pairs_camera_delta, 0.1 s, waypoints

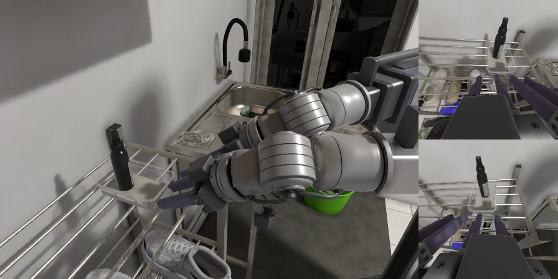R -35 59 560, -76 40 51, 39 -34 85, 29. L -69 98 501, -68 29 68, 39 -63 67, 29. Camera 1387, -1 -84 -54

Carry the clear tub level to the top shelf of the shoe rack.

R: position x=+29 y=+7 z=-17 rotation rx=+0.3 ry=-0.3 rz=+0.5 | L: position x=+33 y=+7 z=-16 rotation rx=+0.3 ry=-0.5 rz=+0.6
